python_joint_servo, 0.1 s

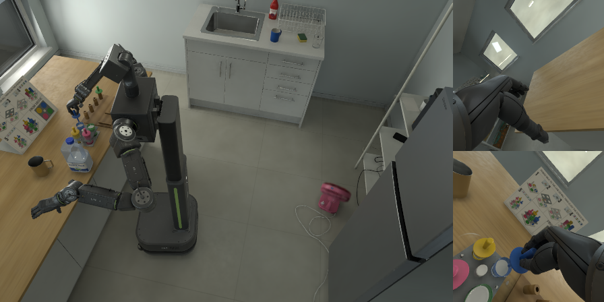R joints 82 62 -111 108 36 -47 74, 525 -275 182, 1 0 -100, 100 -1 1, 5, tips 13 30 104, 20 50 105, 5 47 105, -8 36 47, -18 35 42. L joints -63 56 59 131 43 -45 38, 384 478 318, 32 8 -94, -91 -25 -34, 81, tips 12 8 104, 18 -87 105, 3 -88 106, -10 -88 102, -24 -87 86. Torso joints 924. Base. Camera -336 1173 1611, -4 -64 -77, -100 0 5
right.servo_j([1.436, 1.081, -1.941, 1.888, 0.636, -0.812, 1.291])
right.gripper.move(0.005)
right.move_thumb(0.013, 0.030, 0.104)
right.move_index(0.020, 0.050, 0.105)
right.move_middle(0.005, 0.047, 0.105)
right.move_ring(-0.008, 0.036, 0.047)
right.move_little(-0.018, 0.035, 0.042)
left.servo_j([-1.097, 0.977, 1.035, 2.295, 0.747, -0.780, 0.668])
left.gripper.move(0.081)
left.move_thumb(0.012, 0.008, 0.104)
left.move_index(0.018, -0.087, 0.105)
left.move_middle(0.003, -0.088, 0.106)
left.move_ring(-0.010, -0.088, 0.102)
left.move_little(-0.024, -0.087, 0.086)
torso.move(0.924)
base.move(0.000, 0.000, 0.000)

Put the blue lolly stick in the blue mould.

right.servo_j([1.428, 1.069, -1.936, 1.887, 0.628, -0.818, 1.303])
right.gripper.move(0.000)
right.move_thumb(0.014, 0.039, 0.101)
right.move_index(0.019, 0.044, 0.103)
right.move_middle(0.005, 0.044, 0.103)
right.move_ring(-0.008, 0.035, 0.047)
left.move_thumb(0.012, 0.009, 0.104)
left.move_index(0.018, -0.088, 0.105)
